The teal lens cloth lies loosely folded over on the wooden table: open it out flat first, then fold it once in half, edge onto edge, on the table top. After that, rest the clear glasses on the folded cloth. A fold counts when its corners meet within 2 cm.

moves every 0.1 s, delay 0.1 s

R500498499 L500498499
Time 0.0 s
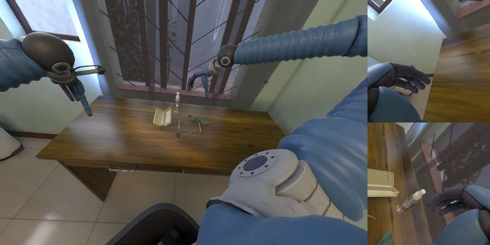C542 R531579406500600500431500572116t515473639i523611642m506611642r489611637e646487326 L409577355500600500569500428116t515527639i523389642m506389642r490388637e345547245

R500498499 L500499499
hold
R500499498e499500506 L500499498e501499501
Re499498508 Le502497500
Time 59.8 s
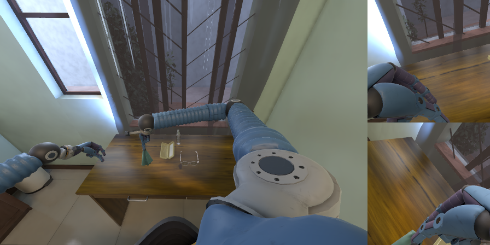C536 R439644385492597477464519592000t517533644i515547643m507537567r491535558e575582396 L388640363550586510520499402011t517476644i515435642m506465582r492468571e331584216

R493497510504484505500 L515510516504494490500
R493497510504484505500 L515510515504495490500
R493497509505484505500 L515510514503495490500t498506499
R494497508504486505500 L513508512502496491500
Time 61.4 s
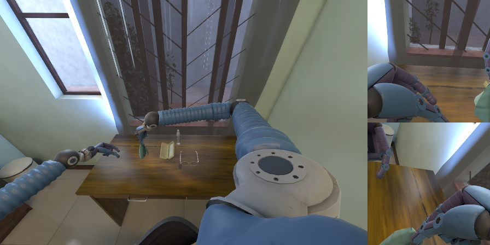C536 R434644394488598484430503571000t517533644i515547643m507537567r491535558e581580395 L400648376568570523532500405013t516478644i515435642m506466582r492468571e338601222

hold
hold
hold
Lt499504498
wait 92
R499498498500497500500 L502499499500501498500t499501498i500503500
R499497497500493500500 L504501500501502497500t499499499i500502500
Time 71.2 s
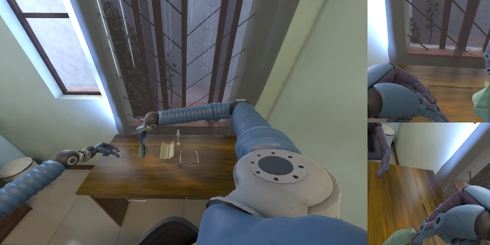C536 R434644394488598484430503571000t516533644i515547643m507537567r491535558e581580395 L399648376568570523532500405011t517476644i515435642m506466582r492468571e338601222

R499496497500490500500e499494502 L506503501501504496500t499497499i500505499m500500498r500500497
R499496496500487500500 L508504501501505494500t499504499i500503500m499500500r499500500
R498495496500484500500 L509505502502506492500m500500501r500500501
R498495495500482500500 L510505503502506491500m500500501r500500502
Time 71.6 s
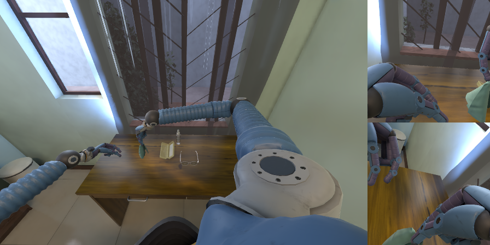C536 R434643393490598483420503560000t517533644i515547643m507537567r491535558e581578395 L402649376573565520527499404005t517472644i515439642m506465581r491468569e340604224

R498495495500482500500 L512508503502507491500
R498495495500482500500 L513508503502508491500
R497495495499481500500 L513508504502508490500
R497495495499481500500 L513508504502508490500
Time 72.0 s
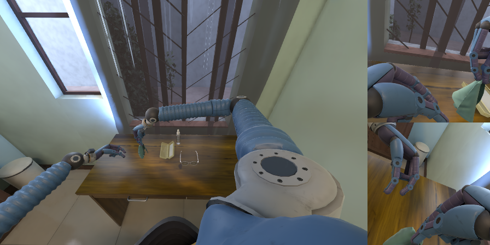C536 R433641391496598481407503537000t517533644i515547643m507537567r491535558e580576396 L408652378583554513517498401006t517473644i515439642m506465582r491468571e347616226

R498495494500482500500 L512508504502507491500
R498495495500483500500 L511506503502506492500e521519514
R498495495500485500500 L509504502501505493500
R499495496500488500500 L508503501501504494500
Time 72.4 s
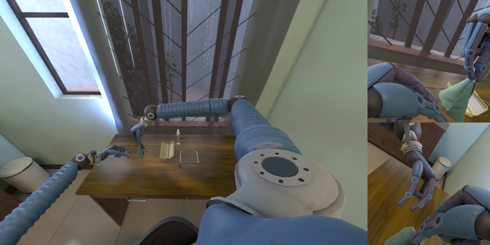C536 R432640389501598480401503511000t517533644i515547643m507537567r491535558e577576396 L413656379590542505506499400006t517473644i515439642m506465582r491468571e356627231

R499497496500491500500 L505503500501503496500
R499498497500494500500 L504501500501502498500
R500498498500497500500 L501500500500501499500
hold
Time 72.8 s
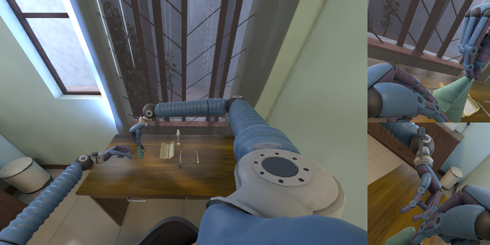C536 R432640388504598480400503497000t517533644i515547643m507537567r491535558e575577397 L416657380593536501501500400006t517473644i515439642m506465582r491468571e361631233

hold
hold
L500498498
hold
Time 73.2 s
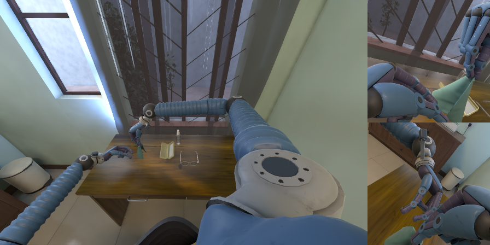C536 R432640388504598480400503496000t517533644i515547643m507537567r491535558e575577397 L416658380593536500500500400006t517473644i515439642m506465582r491468571e361631234

Lt499504499
hold
hold
hold
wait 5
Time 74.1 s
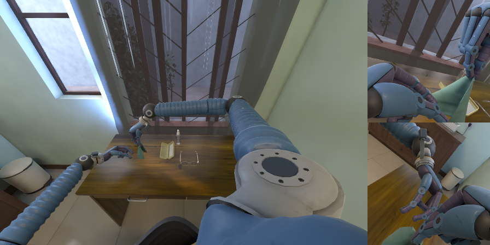C536 R432640388504598480400503496000t517533644i515547643m507537567r491535558e575577397 L416658380593536500500500400006t517474644i515439642m506465582r491468571e361631234

Lt498504500
Lm500500499
hold
hold
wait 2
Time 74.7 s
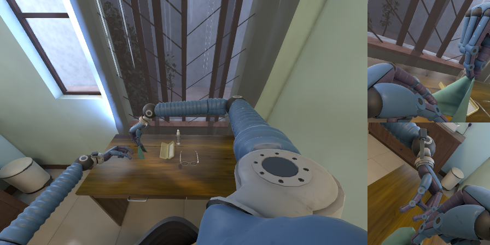C536 R432640388504598480400503496000t517533644i515547643m507537567r491535558e575577397 L416658380593536500501500400009t516477644i515440642m506465581r491468571e361631234

Lt500500499
Lm500500501
hold
hold
Lt499503499
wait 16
Lm500500499
hold
L505500500500502500500
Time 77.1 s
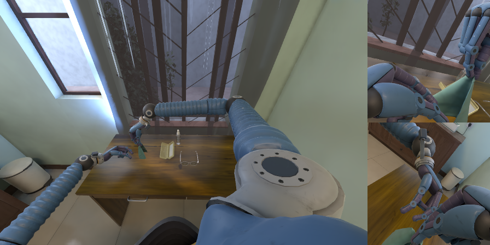C536 R432640388504598480400503496000t517533644i515547643m507537567r491535558e575577397 L416658380593536500500500400006t517474644i515440642m506465581r491468571e361631234

L512503501500505500500
L516504501500507500500
L517505501501507500500
L515504500501505500500
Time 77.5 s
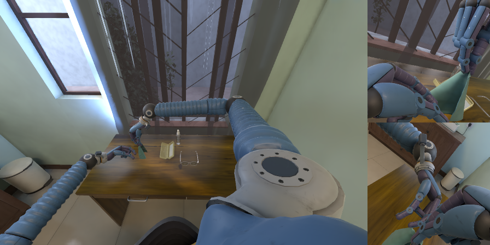C536 R432640388504598480400503496000t517533644i515547643m507537567r491535558e575577397 L421659380593536493493500400006t517474644i515440642m506465581r491468571e364632237

L513503499
L511502498
L511503497
L508501497
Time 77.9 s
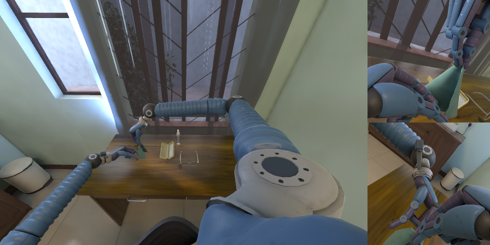C536 R432640388504598480400503496000t517533644i515547643m507537567r491535558e575577397 L426662380593536491490500401006t517474644i515440642m506465581r491468571e367633240

hold
L500499499
L500499499
Lt499503500m501500499e499497504
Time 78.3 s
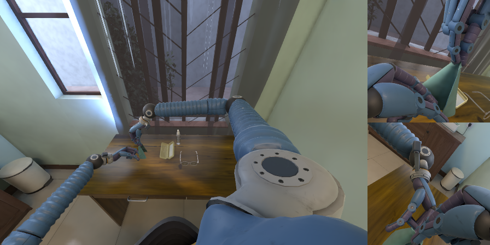C536 R432640388504598480400503496000t517533644i515547643m507537567r491535558e575577397 L428662380593536491490500401006t517474644i515440642m506465581r491468571e367634239

Re497498501
hold
hold
Lt498501500
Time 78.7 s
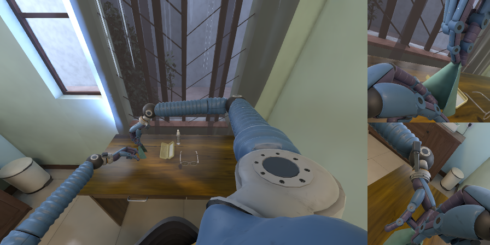C536 R432640388504598480400503496000t517533644i515547643m507537567r491535558e575576397 L428662380593536491490500401008t517476644i515440642m507466581r491468571e366633240

hold
Lm500500501
Lt499501499
hold
hold
Lt499503499
hold
hold
hold
hold
Lm499500500
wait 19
Lm501500500
hold
hold
hold
hold
hold
hold
hold
hold
hold
hold
hold
hold
Lm499500500
hold
Lm500500501
hold
hold
hold
hold
hold
hold
Lt499503498
hold
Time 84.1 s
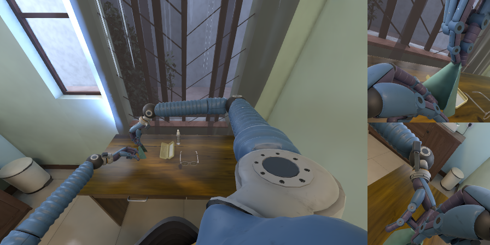C536 R432640388504598480400503496000t516533644i515547643m507537567r491535558e575576397 L428662380593536491490500401006t517474644i515440642m506465582r491468571e366633240

Lt499504498
hold
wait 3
L500498498500497500500
L500498497500495500500
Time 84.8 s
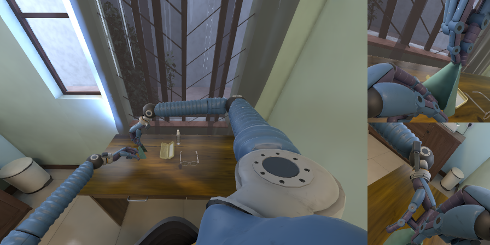C536 R432640388504598480400503496000t516533644i515547643m507537567r491535558e575576397 L428662380593536491491500400004t517471644i515440642m506465582r491468571e366633240

L501498496500492500500
L502498496500489500500
L503499495500487501500
L503499494500485500500
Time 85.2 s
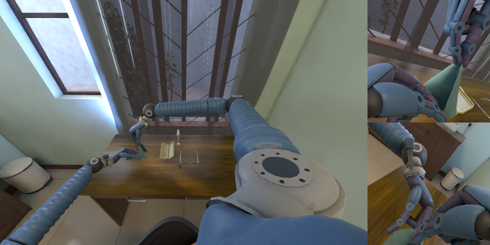C536 R432640388504598480400503496000t516533644i515546643m507537567r491535558e575576397 L428662380593536504504500400004t517471644i515440642m506465582r491468571e364634234

L503498495500485500500
L502499495500485500500
L502498496500487500500
L503498496500490500500e483480499
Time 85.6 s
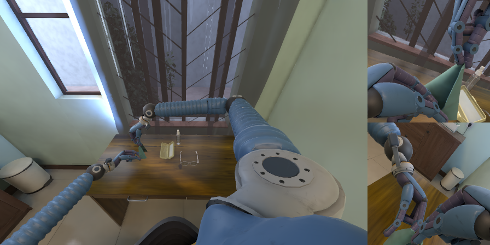C536 R432640388504598480400503496000t516533644i515546643m507537567r491535558e575576397 L429663379590537524526500403004t517471644i515440642m506465582r491468571e358632226

L502498497500493500500e484478504
L501498497500495500500
hold
hold
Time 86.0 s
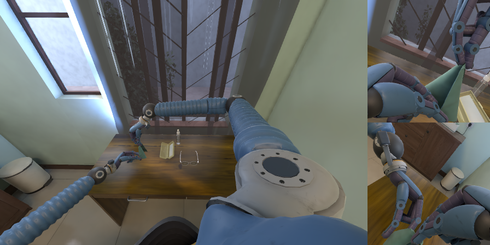C536 R432639388504598480400503496000t516533644i515546643m507537567r491535558e575576397 L429662379587536533535500406004t517471644i515440642m506465582r491468571e351622226

hold
hold
hold
Lt499506499
hold
L501498499m500500499
hold
hold
hold
hold
hold
hold
hold
hold
hold
hold
Lm500500501
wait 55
L504498500500502500500
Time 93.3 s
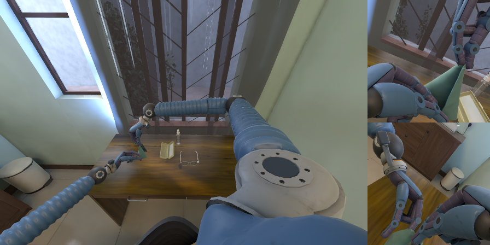C536 R432639388504598480400503496000t516533644i515546643m507537567r491535558e575576397 L429662379587537533535500406006t517473644i515440642m506465582r491468571e350621226

L507497502501504500500
L507497502501505500500
L505498501500504500500
L504497500500503500500
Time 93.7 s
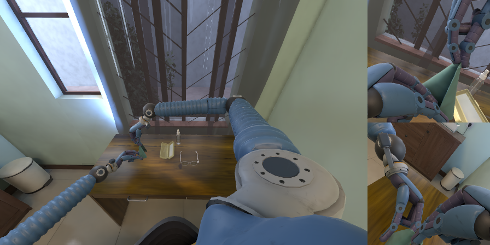C536 R432639388504598480400503496000t516533644i515546643m507537567r491535558e575576397 L431662380589537528530500405006t517473644i515440642m506465582r491468571e354627226

Lt498504499m500500499
hold
hold
hold
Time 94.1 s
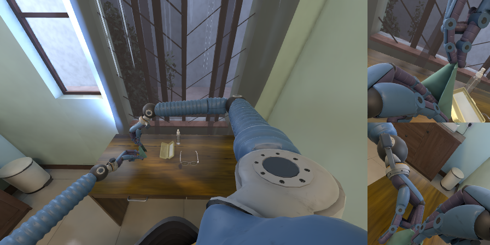C536 R432639388504598480400503496000t516533644i515546643m507537567r491535558e575576397 L432662380589537526528500404007t516475644i515440642m506466581r491468571e356628227

Lt499504500m500501499
Lt499498500i500502500
Lt499495500i500505500
Lt499495500i500505500
Lt499496500i500506500
Lt499496499i500506499
Li500506499
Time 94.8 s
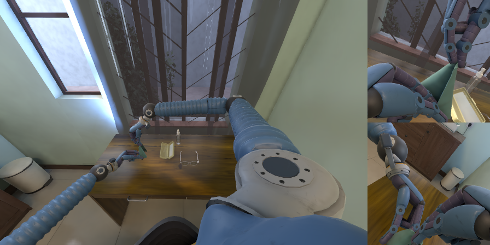C536 R432639388504598480400503496000t516533644i515546643m507537567r491535558e575576397 L432662380589537526528500404000t516470644i515446643m506466581r491468571e356628227

Lt499496499i500505500
Lt499495499i500504500
Lt498495499i499504500
Lt499495499i500505500
Lt498495499i500506499
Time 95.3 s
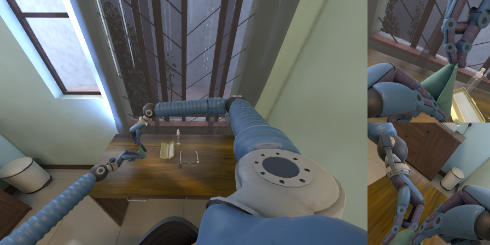C536 R432639388504598480400503496000t516533644i515546643m507537567r491535558e575576397 L432662380589537526528500404000t516466644i515451643m506465581r491468571e356628227

Li501508499
Lt499495500i501507497r500500499
Lt499488499i502513494m500500496r500500496
Lt500481497i503519490
Lt500480497r500500496
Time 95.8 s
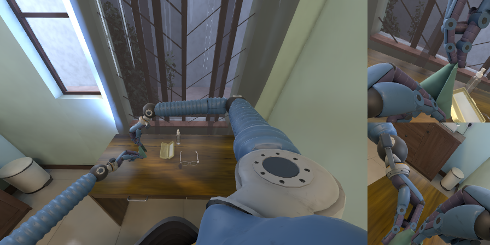C536 R432639388504598480400503496000t516533644i515546643m507537567r491535558e575576397 L432662380589537526528500404000t516466644i515452644m506465580r491468570e356628227

Lm501500496r500499496
hold
Lr500499496
Lm500500496r500499497
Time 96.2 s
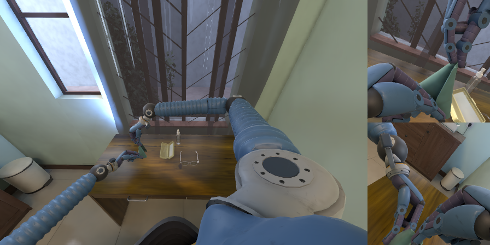C536 R432639388504598480400503496000t516533644i515546643m507537567r491535558e575576397 L432662380589537526528500404000t516465644i514452644m507464578r491468564e356628227

Lr500499497
Lr500499497
Lm500500496r500499497
hold
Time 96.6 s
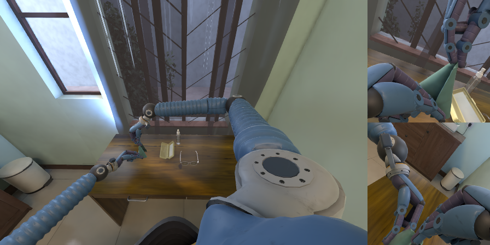C536 R432639388504598480400503496000t516533644i515546643m507537567r491535558e575576397 L432662380589537526528500404000t516465644i514452644m506464578r491466560e356628227

Lr500498498
hold
Lm500500496
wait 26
L500498499
R499499501499502500500 L497498500499500502500
R499500503498505500500 L493497500498500505500
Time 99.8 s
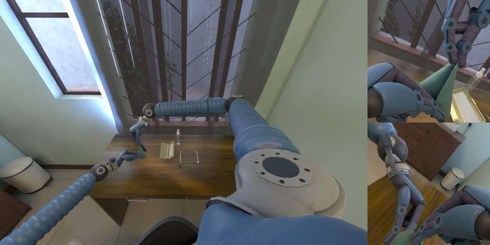C536 R432639388504598480400503496000t516533644i515546643m507537567r491535558e575576397 L432662380589537526528500404000t516465644i515452644m506463577r491464557e356628227

R499501505497507501500 L490496501498500507500
R500501506496507501500 L489495501498500508500
R499502506496508501500 L489495502497500509500m500500496e485465515
R499502506496509501500 L488495502497499510500
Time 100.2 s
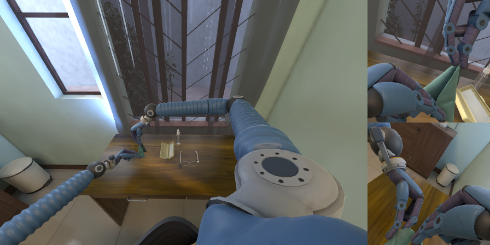C536 R432641391501597474400502506000t516533644i515546643m507537567r491535558e576576397 L428662381585547525528500404000t516465644i515452644m506463577r491464557e350619230

R499503506496509500500 L488494502497499510500
R499503507495510500500 L488494502496500510500
R498503507495510501500 L488494503496500511500m500500496
R499504507495510501500 L489494503496500512500
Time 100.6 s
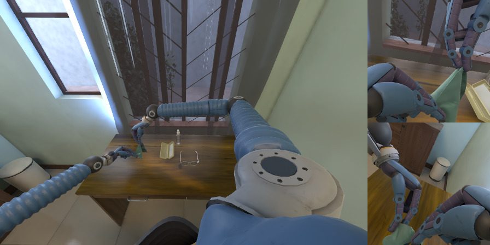C536 R431642394496595468402503520000t516533644i515546643m507537567r491535558e577577396 L422661383577560523529499404000t516465644i515452644m506463576r491464557e345603235

R499504506496510501500 L490494503496500512500
R499504507496510502500 L490493504496500512500
R499505506496510502500 L490493504496500511500m501500496e500482514
R499506506496510502500 L490492505496500511500e501481515
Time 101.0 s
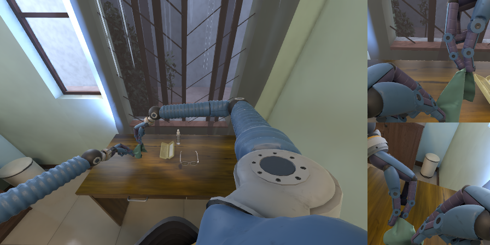C536 R430645397489592462406502534000t516533644i515546643m507537567r491535558e579579396 L417660385565573519529498404000t516465644i515452644m506463575r491464557e343596239

R498506506497509502500 L491492505496499512500e502483515
R498505505497509502500 L492491505496499512500m500500496
R498506504497508502500 L493492505496500511500
R499506504497508502500 L493491505496500511500
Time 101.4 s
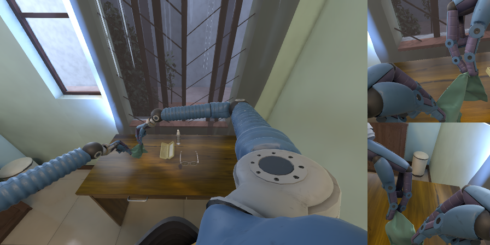C536 R428648400481589459411502546000t516533644i515547643m507537567r491535558e580580395 L412658387552584515531498405000t516465644i515452644m506463574r491464557e343589244

R499506504497508502500 L494491505497500510500
R499505503497508501500 L494491505497500510500
R498505503498507501500 L495492504497500509500
R498505503498506502500e498502500 L496492504497500508500m500500496
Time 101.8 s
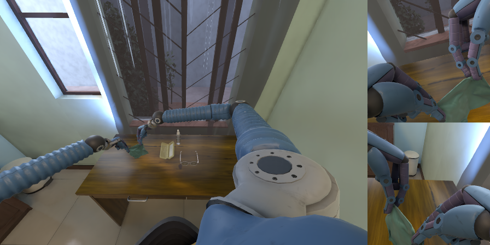C536 R427651402474587458417503556000t516533644i515547643m507537567r491535558e581582394 L408656390539592510531498405000t516465644i515452644m506463574r491464557e344582250

R499504502498506502500 L496494504497499507500
R499503501499505501500 L497493503498499507500
L499495501
R500499499500501500500 Lm500500496
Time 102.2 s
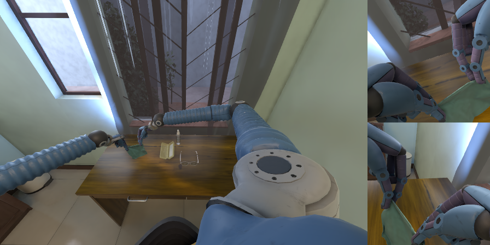C536 R427654403469585458422503562000t516533644i515547643m507537567r491535558e581583394 L406654391529595507532497405000t516465644i515452644m506463573r491464557e346577254

hold
hold
hold
Lm501500496
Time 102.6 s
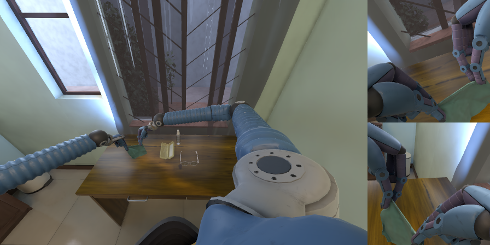C536 R427654403469585458422503563000t516533644i515547643m507537567r491535558e581583394 L406654391529595507532497405000t516465644i515452644m506463572r491464557e346577255

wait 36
R501503495501498500500 L502503495500501500500
R503507492501495500500 L504508491501501501500e501505500
R505510489502494500500 L505511488
R506510487502493500500 L507511486501501501500
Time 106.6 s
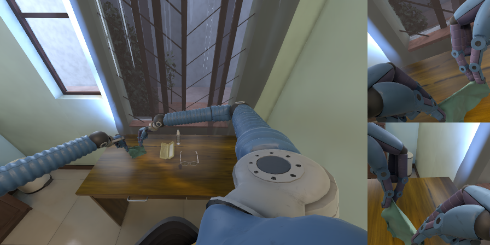C536 R427656402471586457420502560000t516533644i515547643m507537567r491535558e581583393 L407656390529595507531498405000t516465644i515452644m507463571r491464557e346578254

R507511485502493501500 L509511485502501500500
R508510484503493501500 L509510484502501501500
R510508481504495501500 L510508481503501501500
R511507478504496502500 L511507478504500501500e497514488
